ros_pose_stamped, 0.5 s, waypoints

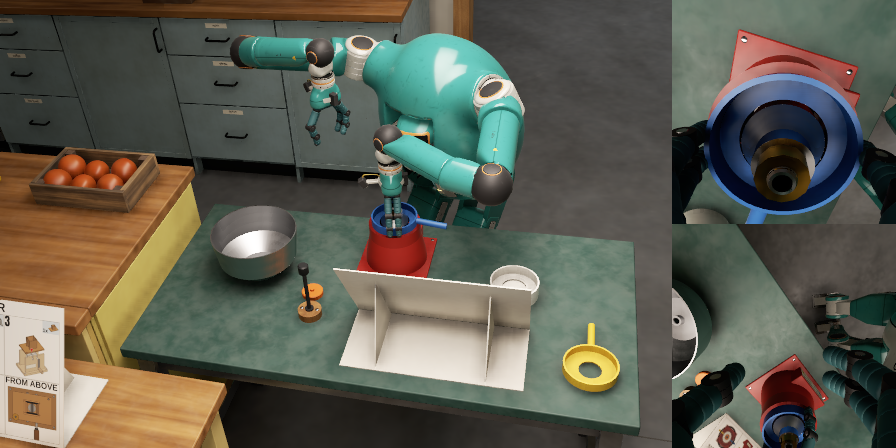R 323 -128 1039, 0 0 -100, -100 8 0, 64, tips 0 -41 145, 12 40 147, -12 40 147. L 345 109 883, -1 1 -100, -75 -66 0, 114, tips 0 66 146, 12 -65 147, -12 -65 147. Base. Camera 1539 1204 2101, -53 -59 -60, -69 72 -9
right_pose: {position: {x: 0.3228, y: -0.1283, z: 1.0394}, orientation: {x: -0.678, y: 0.735, z: -0.002, w: 0.000}}
right_gripper: {position: 0.0645}
right_thumb: {thumb_x: 0.0000, thumb_y: -0.0414, thumb_z: 0.1453}
right_index: {index_x: 0.0115, index_y: 0.0401, index_z: 0.1468}
right_middle: {middle_x: -0.0115, middle_y: 0.0402, middle_z: 0.1469}
left_pose: {position: {x: 0.3447, y: 0.1087, z: 0.8827}, orientation: {x: -0.911, y: 0.411, z: 0.006, w: 0.001}}
left_gripper: {position: 0.1141}
left_thumb: {thumb_x: 0.0000, thumb_y: 0.0665, thumb_z: 0.1460}
left_index: {index_x: 0.0115, index_y: -0.0646, index_z: 0.1469}
left_middle: {middle_x: -0.0115, middle_y: -0.0648, middle_z: 0.1470}
base: {forward: 0.0000, left: 0.0000, turn_left: 0.000}

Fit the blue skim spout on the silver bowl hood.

right_pose: {position: {x: 0.3228, y: -0.1285, z: 1.0396}, orientation: {x: -0.678, y: 0.735, z: -0.002, w: 0.000}}
right_gripper: {position: 0.0647}
right_thumb: {thumb_x: 0.0000, thumb_y: -0.0416, thumb_z: 0.1453}
right_index: {index_x: 0.0115, index_y: 0.0405, index_z: 0.1468}
right_middle: {middle_x: -0.0115, middle_y: 0.0406, middle_z: 0.1469}
left_pose: {position: {x: 0.3456, y: 0.1116, z: 0.9169}, orientation: {x: -0.912, y: 0.411, z: 0.007, w: 0.000}}
left_gripper: {position: 0.1258}
left_thumb: {thumb_x: 0.0000, thumb_y: 0.0748, thumb_z: 0.1459}
left_index: {index_x: 0.0115, index_y: -0.0737, index_z: 0.1468}
left_middle: {middle_x: -0.0115, middle_y: -0.0740, middle_z: 0.1469}
